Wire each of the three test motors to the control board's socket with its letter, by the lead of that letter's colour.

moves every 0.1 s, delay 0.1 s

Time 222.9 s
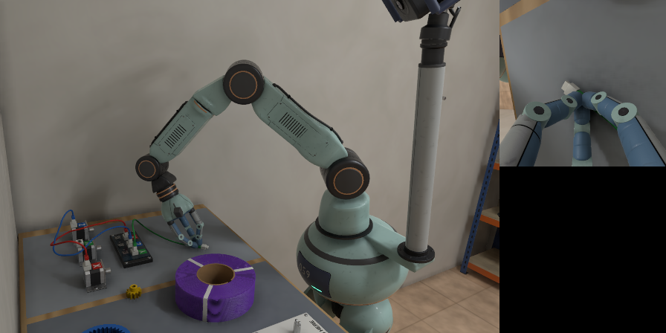C517 R472635494552585489417553517000t500493648i506503648m494503648e500519496

R500487500i488493493
R500485500t500511494i487492492m513493492
R500485500t500512494i486491492m514492492
R500485500t500513493i484491491m515491491
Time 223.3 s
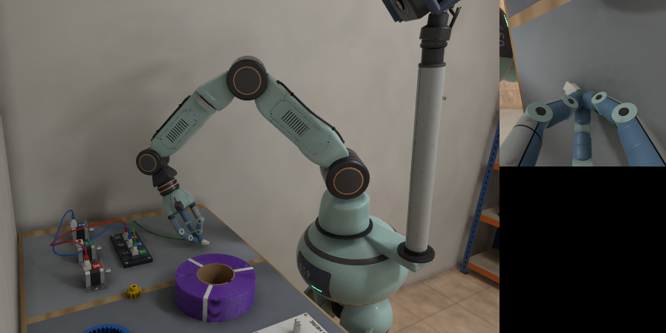C517 R472630494551585489417553517000t500493649i506503648m494503648e502516496

R500491500t500514493i483490490m516491490
Rt500515492i482490488m517490489
Rt500515491i482489487m518490488
Rt500511494i487492492m513493492
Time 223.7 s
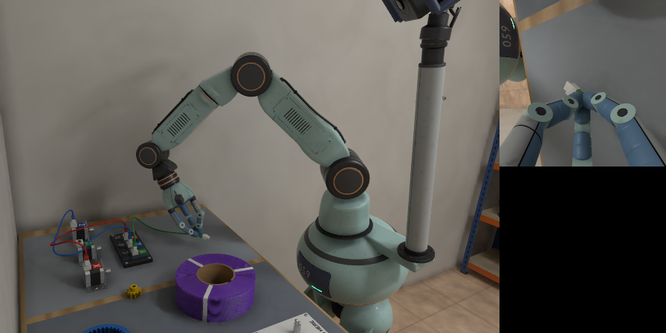C517 R472626494551585489417553517000t500494648i505503649m494503648e504514496

Rt500510495i489493493m511494493
hold
Rt500510495
Ri487492493m513493493
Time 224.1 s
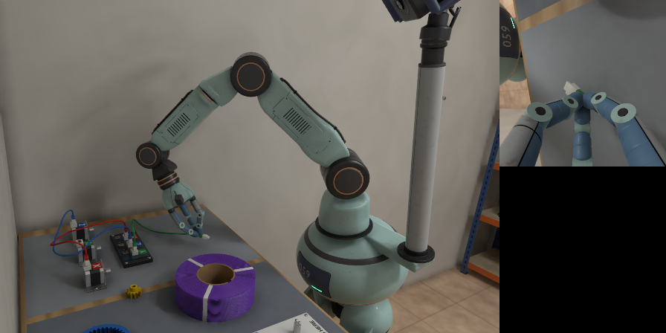C517 R472626494552585489417553517000t500493648i505503649m494503648e504514496

Rt500512494i486492491m514492492
Rt500513493i485491490m515492491
R500501500500500499500
R500507500499500497500t500510495i489493493m511494493
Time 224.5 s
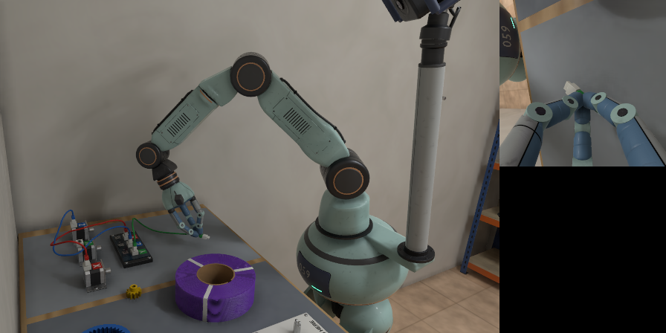C517 R472626494552585489417553517000t500493648i505503649m494503648e504514496

R499512500499500494500
R498515500499500492500
R498515500498500491500i488493493m512493493
R499513500498500492500t500511494i487492491m513493492
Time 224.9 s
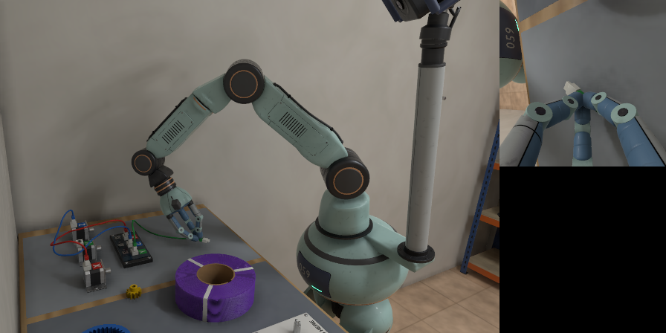C517 R472630494558581488421559516000t500493648i505503649m494503648e499520497

R500510501499500495500t500512494i485491491m514492492
R500507500500500497500t500510495i488493493m512494494
R500505500500500498500
hold
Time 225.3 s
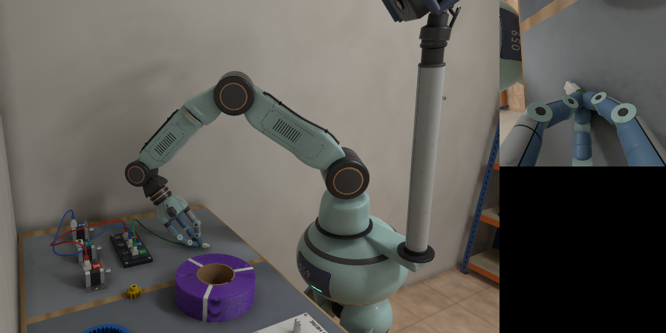C517 R472635494565575487427566515000t500493648i506504649m494503648e494527497

Ri487492492m512493492
Rt500512494i486492491m513492492
Ri485491491m514492491
Rt500513493i503502498m496502498
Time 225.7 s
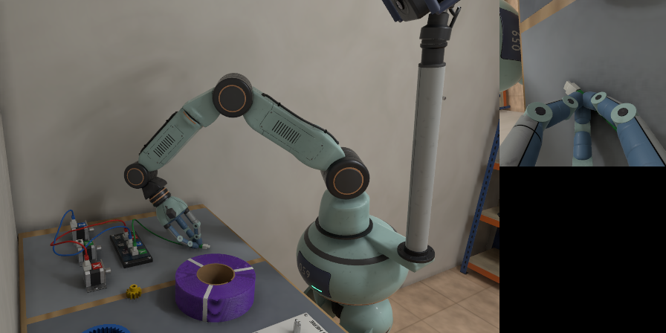C517 R472635494566574487427567515000t500493648i506503649m494503648e493528498

Ri510506500m491506500
Rm492505499
Ri506502499m495502499
Ri507501499m495501499
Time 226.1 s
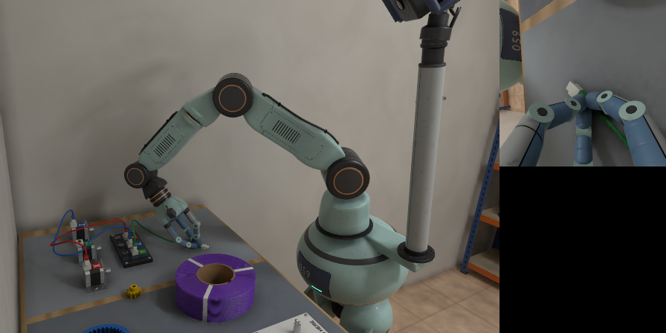C517 R472635494566574487427567515001t500497647i508507647m491507647e493528498

Ri508500499m494500500
Ri509500499m494500500
Ri507500501
Ri499500501m499500502
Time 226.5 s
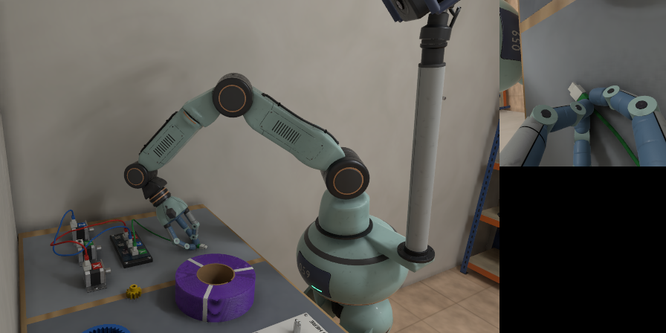C517 R472635494566574487427567515010t500505642i516508646m485508646e493528498

Ri495500501m503501502
Ri490500501m507501502
R500501500i486501500m510502501
Ri486501500m511503500
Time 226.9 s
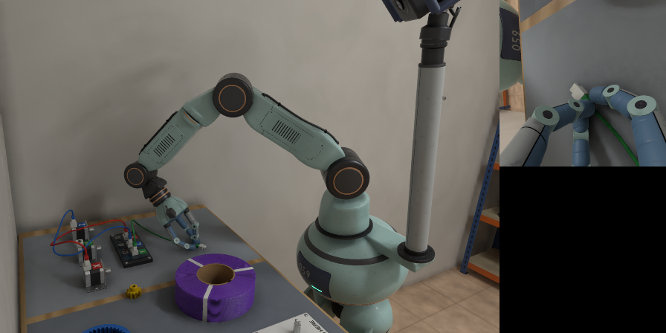C517 R472635494565574487427567515010t500506642i515507647m485506648e493528498

Ri488502498m510505498
Ri490503497m509507496
Ri494506496m503511497
Ri500509497m500507497
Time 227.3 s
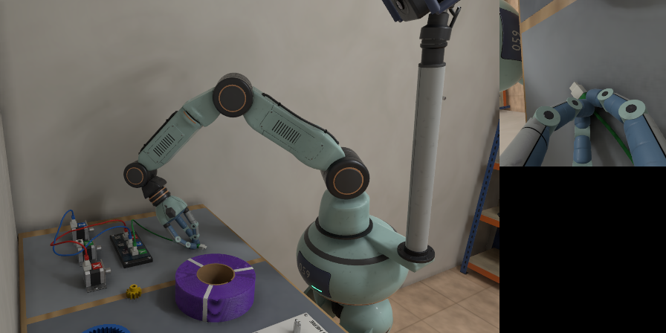C517 R471635494565574487427567515005t500506642i511507649m488507648e493528498

Ri504511498m500502498
Rt500482505i501499499m499498500
R499501501500501502500t500478507i501498501
R499500501501502503500t500478507i501497502m499499501
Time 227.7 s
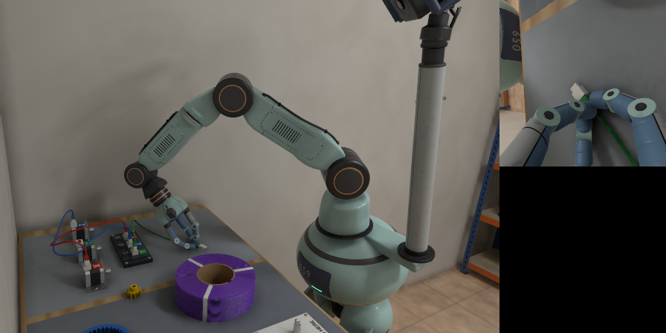C517 R472635494566574487427567515009t500506641i513510645m487509646e493528498

R500499501501503504500t500490502
R500499501501503505500
R499500501501503504500i500501500
R499501500500502503500t500499500
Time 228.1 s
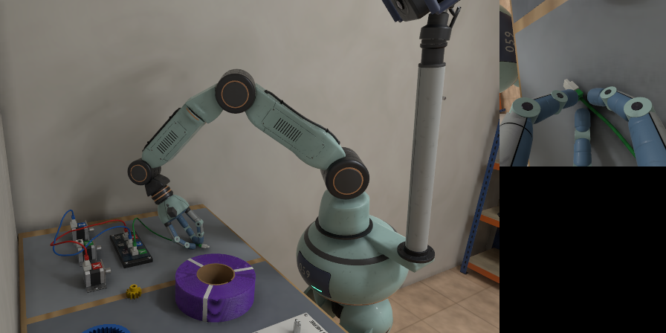C517 R471635495561578485424562518014t500486647i514507647m487507647e495525498

hold
Ri500501500
hold
Ri500502500m501502500
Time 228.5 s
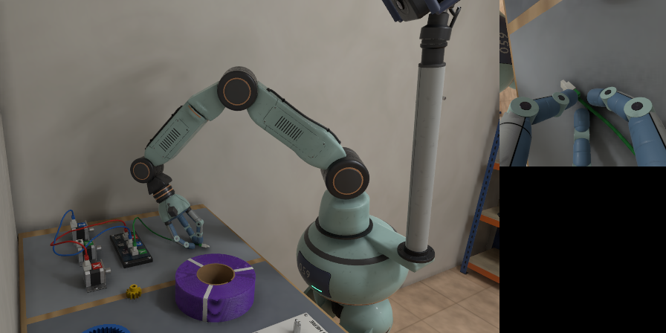C517 R471635495558580484423560520014t500485647i513507647m486507647e496524498

hold
hold
R502500500500500498500
R503499500499499496500
R504500500499499494500
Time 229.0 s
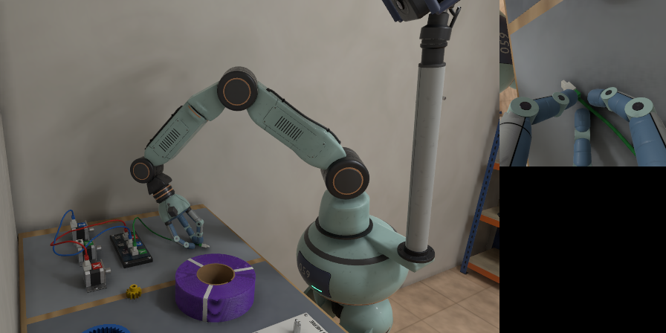C517 R471635495559579484423561520014t500485647i513508646m487508646e496524498

R504501499499499494500
R503502499i500499500m499500500
R501504500
hold
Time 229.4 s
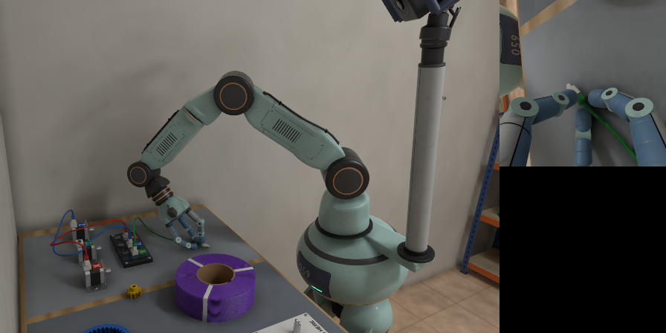C517 R473635495565575484427567518014t500485647i513508646m488508646e494527498

Ri501501501m499501501
Ri501502501m498502502
Ri501503501
Rt500505500i497500501m502500502
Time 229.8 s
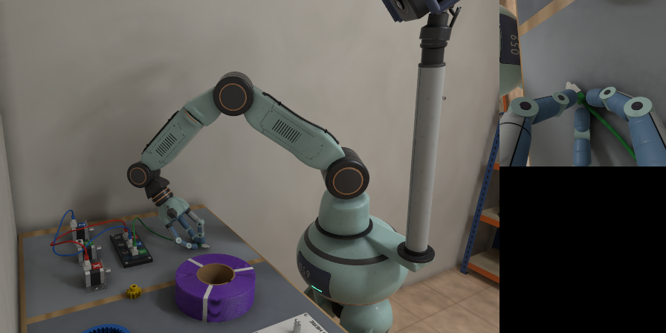C517 R473636495565575484427567518013t500485647i513506646m488506645e494527498

R501503500i496500501m503499501
R501505500t500506500m504499501
R501506499t500506499i495499500m505499500
R501506499t500501500i500503501
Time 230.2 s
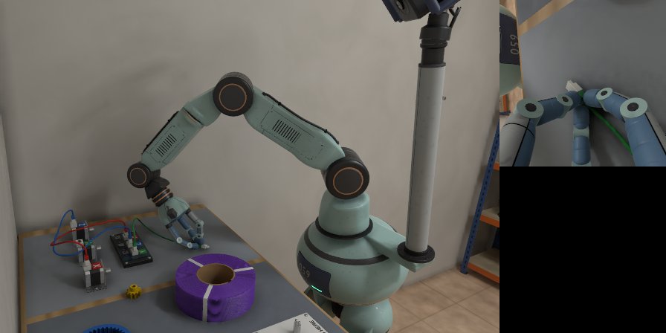C517 R473636495565575484428567518006t500489647i510503646m490503646e493528499

Rt500502499i500503500m501503500
Rt500508496i493500497m508500496
hold
R502504500
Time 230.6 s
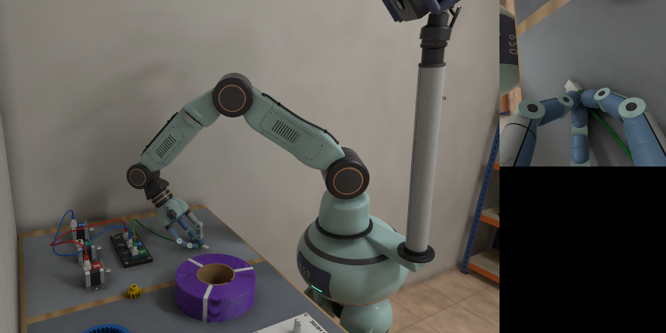C517 R472637495565575484428567518003t500489647i509501645m491501645e493528498

hold
R502503501500500500500
R502500500
R502496500
R501492501
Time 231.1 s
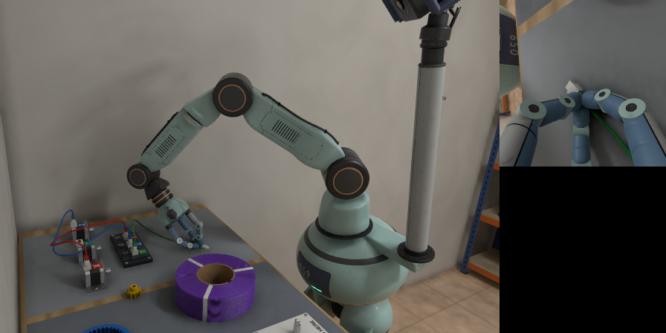C517 R473636494565574484428567518001t500492646i508503645m493503645e493528498

R500489501
R500488500
R500486499m506497497
R500485500
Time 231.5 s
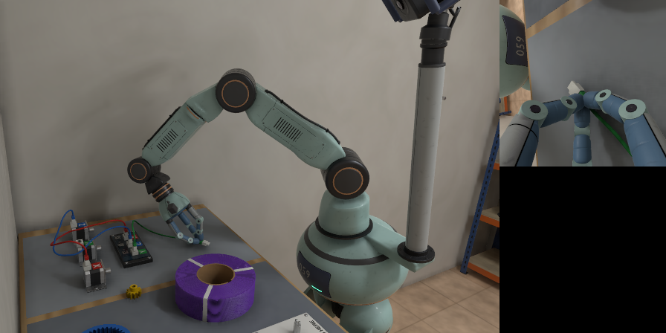C517 R473632495565575484428567518000t500494645i508504646m493503645e495525498

R500485500
R500491500
R500497500
hold
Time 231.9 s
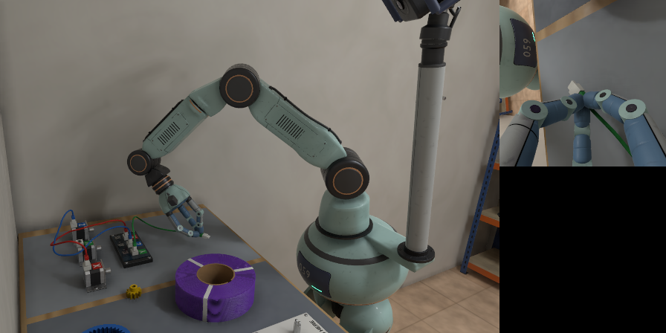C517 R473627495565575484427566518000t500494645i508504646m493503646e497522498

hold
hold
hold
R499498499
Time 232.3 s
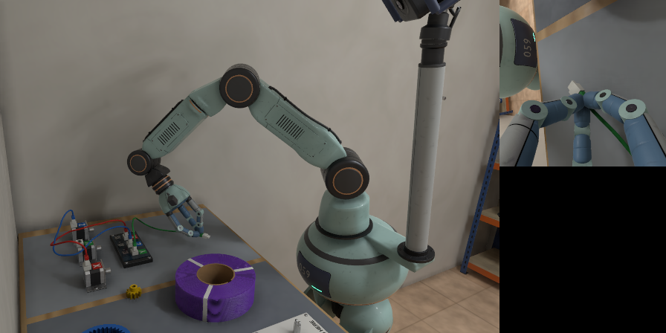C517 R473627495565575484428567518000t500494645i508504646m493503646e497522498

R497488498499499503500
R493476495499497507500
R487466489498494512500
R480461483498492516500
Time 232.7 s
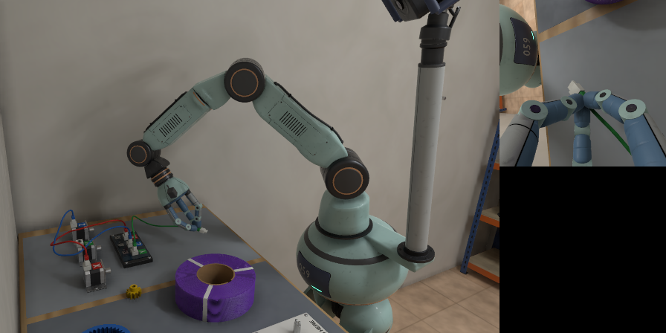C517 R471620493560579485423562515000t500494645i508504646m493503646e500518498

R475462480497491519500
R474467479497491521500
R472471480496490522500
R471475480496490522500
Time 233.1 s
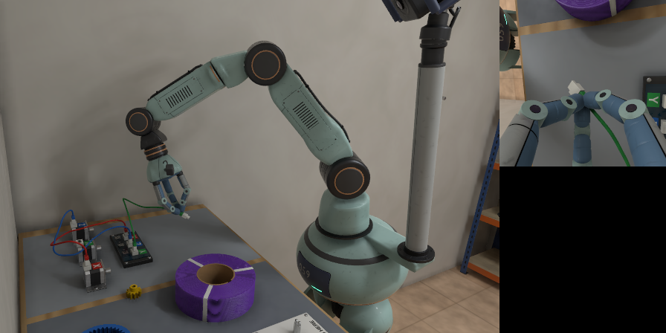C517 R459605485536592488407536501000t500494645i508504646m493503646e512507493

R470480481497490523500
R470484483497490523500
R469487484496490523500
R467491486496490522500
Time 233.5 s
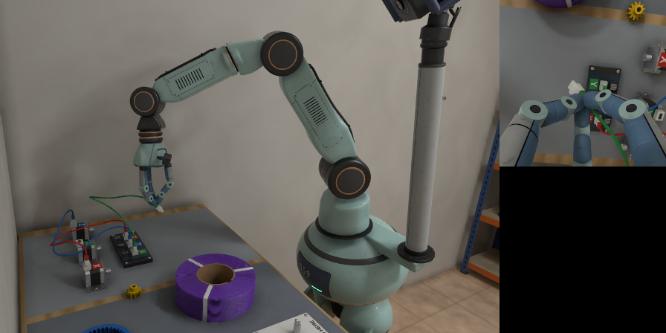C517 R447597477509599487401507486000t500494645i508504646m493503646e521500491

R465495487496490522500
R464499489496490523500
R462503492497490523500
R460507494497490522500
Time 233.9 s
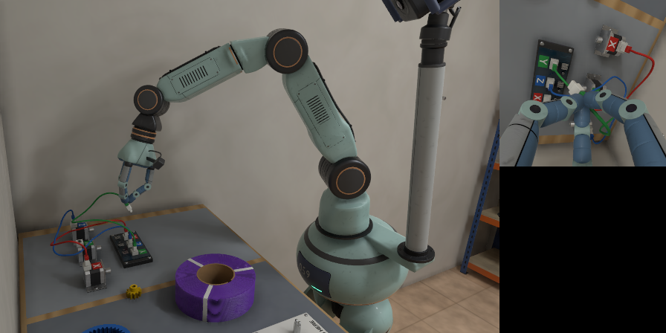C517 R430595471479596480408474472000t500494645i508504646m493503646e523499490

R460512496496491521500
R463516498496492519500
R469519500497493516500
R474521501498494514500
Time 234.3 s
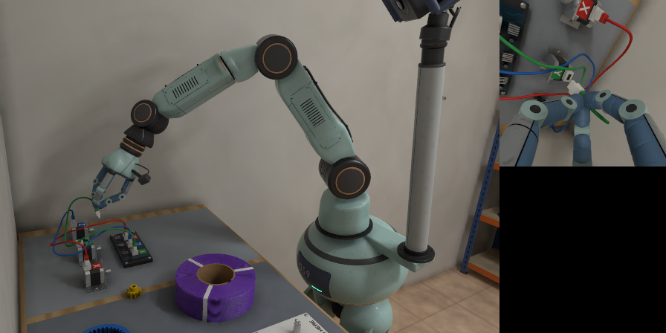C517 R412599469453583471426445461000t500494645i508504646m493503646e517502491

R479523501498496511500
R484523501499497509500
R489520500499497507500
R494516500499498505500
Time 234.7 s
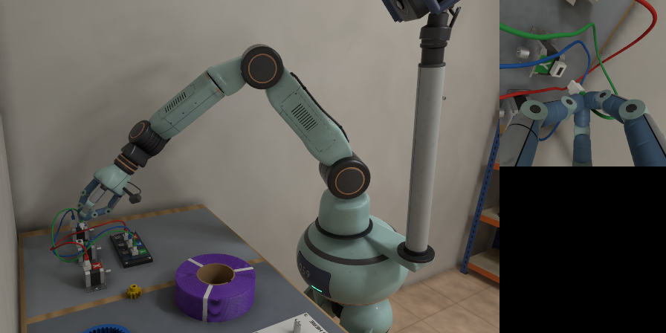C517 R403609469443575466438434458000t500494645i508504646m493503646e510509492

R498508500
R500503500
hold
hold
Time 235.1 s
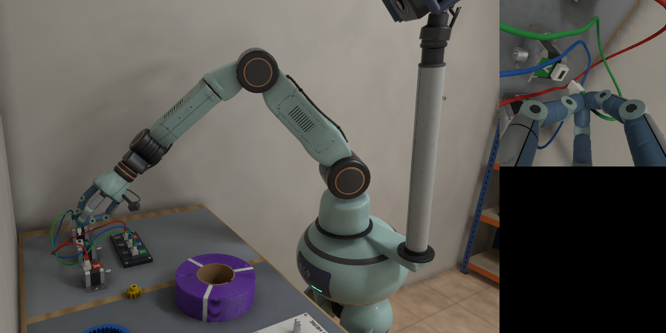C517 R402612469441573465440432458000t500494645i508504646m493503646e507511492

R500503500500501501500
R501506501499501503500
R502507501499501503500
R501506501499502503500
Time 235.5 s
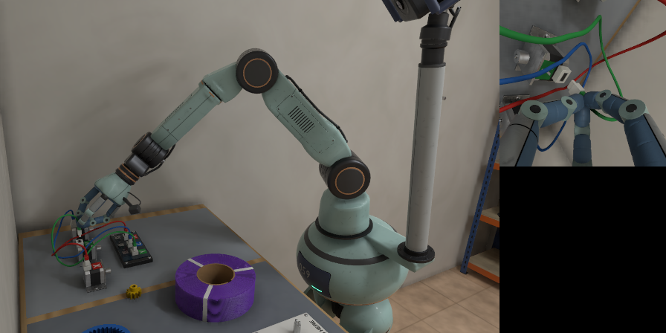C517 R402613469440572465441430459000t500494645i508504646m493503646e507512492

R501507500499502503500
R500506500500501502500
hold
R500501500
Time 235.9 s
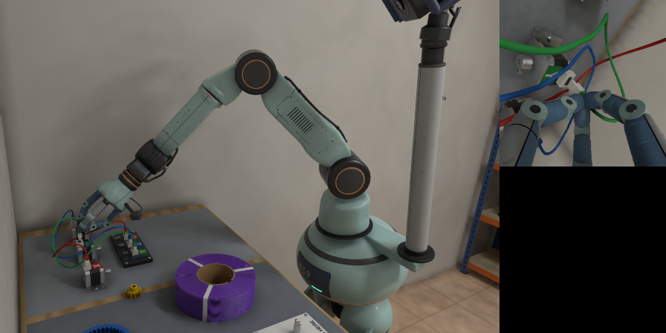C517 R403616470436569466443428461000t500494645i508504646m493503646e506512492

hold
hold
R499502500
R498504500500500499500
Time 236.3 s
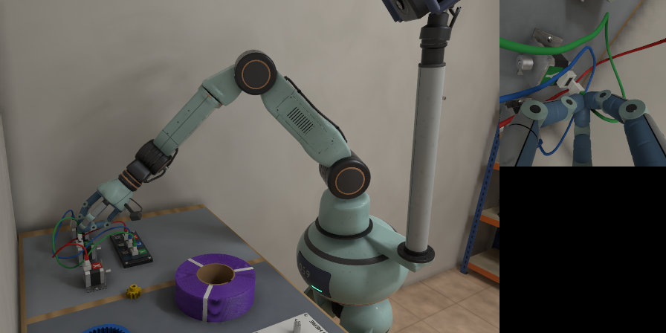C517 R403616470436569466443428460000t500494645i508504646m493503646e506512492

R499504500
R499504500
R500505501
R500506501
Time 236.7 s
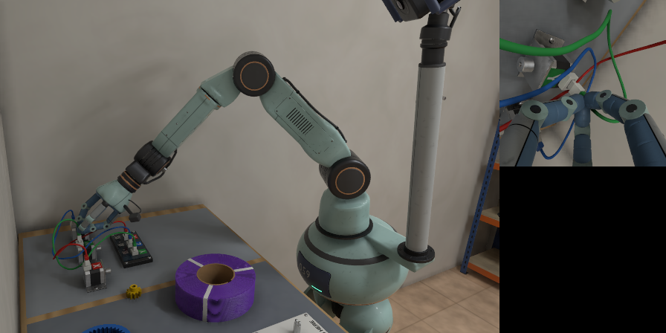C517 R402617470437569466443428460000t500495645i508505646m493503646e505513492

R500506500t500502499
hold
hold
R502506499
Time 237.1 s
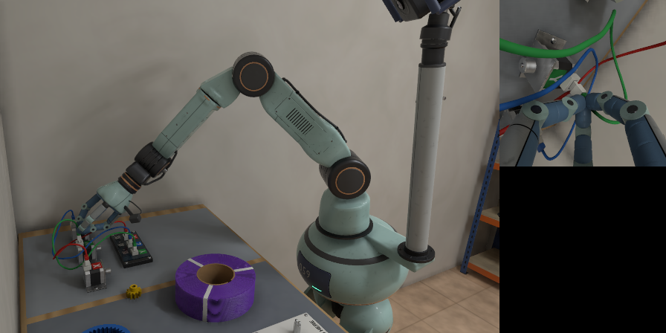C517 R402618470436569466443428461000t500495645i508506646m492505646e505514492

R504509499
R504510499
R502512499
R501513499
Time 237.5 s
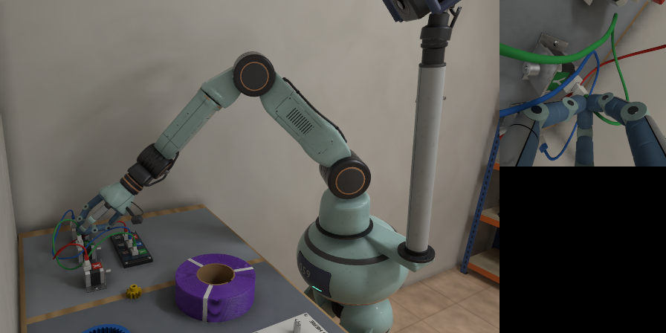C517 R403619470436569466443427461002t500496644i507509646m491509647e505514492

R501514499
R501513498
hold
hold
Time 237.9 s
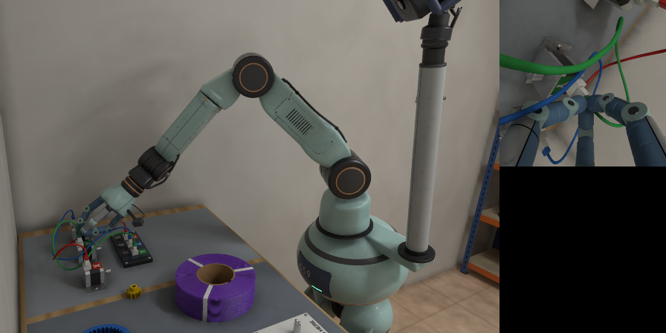C517 R404620470436568466444427461003t500497644i507509646m491510647e504514492

hold
R500503500
R500499500
R500498499
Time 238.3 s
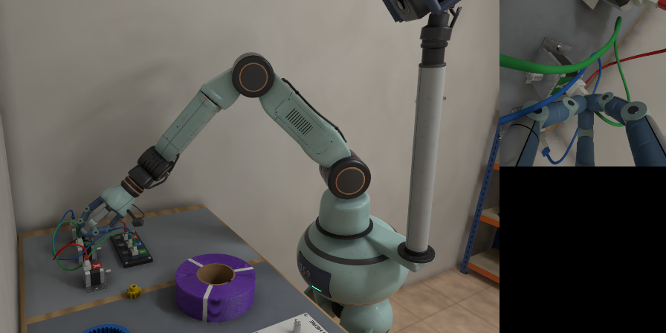C517 R404620470436569466443428461003t500496644i507508646m491510647e504514492

hold
hold
hold
Rt500498500i499497498m504496497
Rt500484503i511504501m492503500
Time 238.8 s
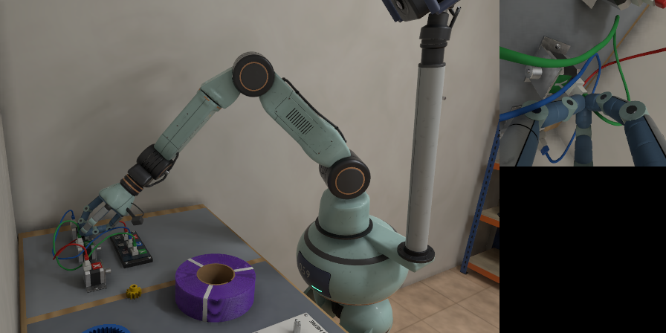C517 R404620470437569466443428461000t500495645i507506646m492506647e505514492

R500502500t500472502i524512501m478512500
Rt500469501i528515501m473514500
Rt500477500i521512501m478512500
R500499500
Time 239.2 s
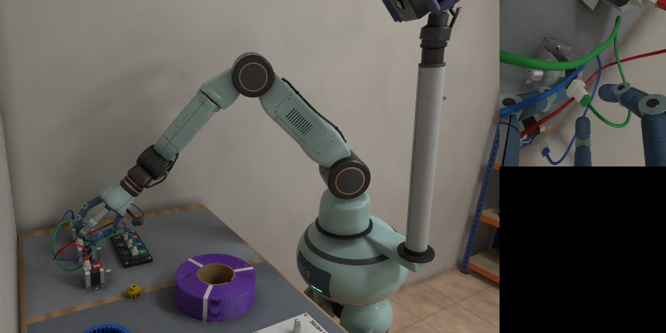C517 R404620470437570466442428461048t500469646i528516647m472516647e504514492

R502499501t500490501
R504497502t500489501i502501500
R507493504t500489501
R509488505t500493500
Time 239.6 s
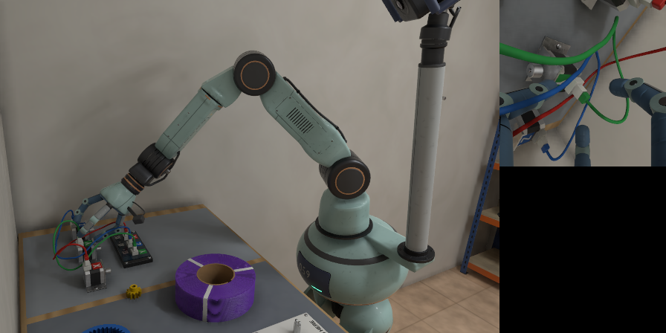C517 R405619470437570466442428460066t500458647i535520647m464520647e505513492

R509478504t500501500
R507470503t500503500
R505466503t500504500
R504466503t500502500
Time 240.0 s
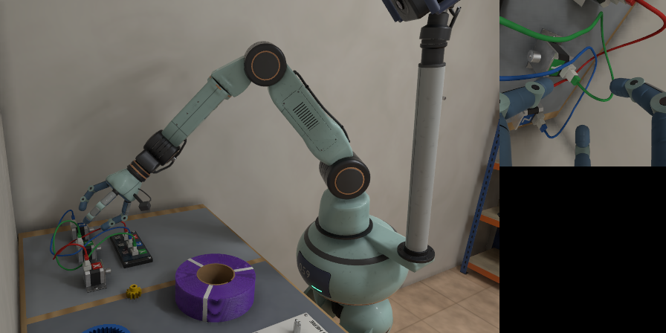C517 R408608472437569466443428461068t500457647i536521647m464520647e512507492

R504466502
R504466502
R504466502
R505466502
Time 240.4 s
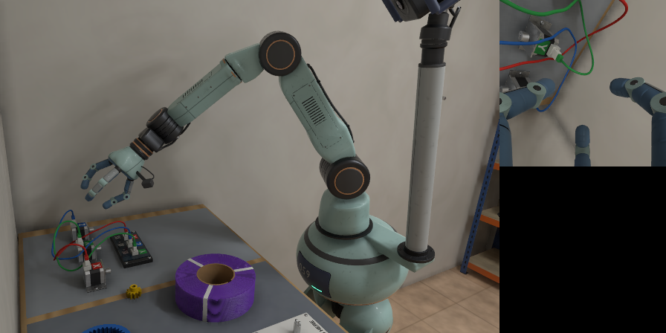C517 R410593473437569466443428461067t500458647i536521647m464520647e520500493

R505466502
R504468503
R502481502
hold
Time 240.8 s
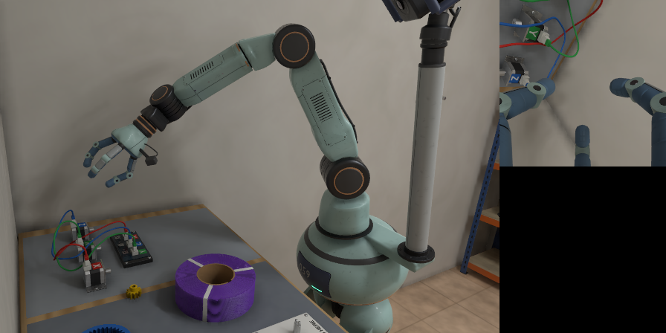C517 R412579474436569466443428461067t500458647i536521647m464520647e528495494

R500500500
hold
hold
hold
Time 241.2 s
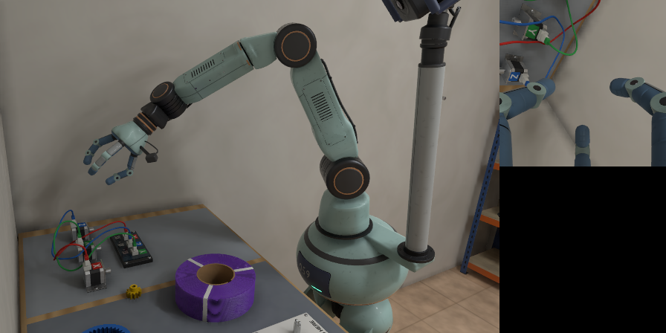C517 R412579474437569466443428461067t500458647i536521647m464520647e529495494

hold
hold
hold
hold
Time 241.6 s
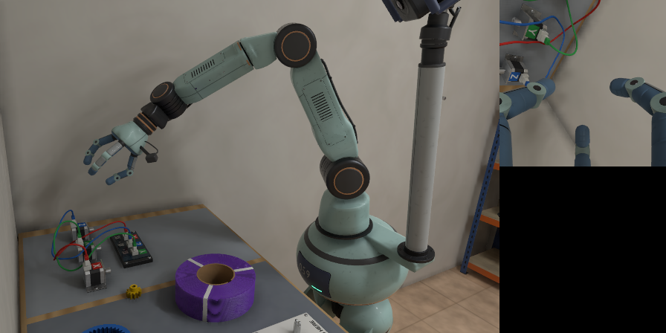C517 R412579474437569466443428461067t500458647i536521647m464520647e529495494

hold
hold
hold
hold
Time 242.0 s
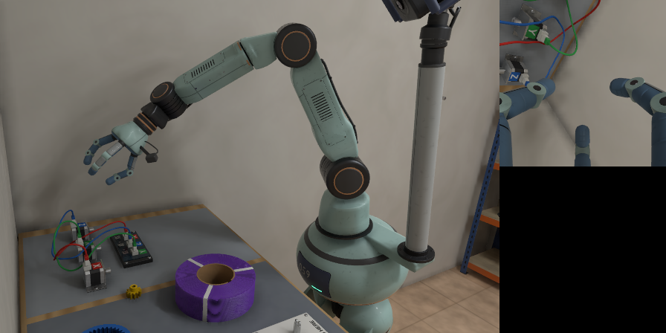C517 R412579474437569466443428461067t500458647i536521647m464520647e529495494

done
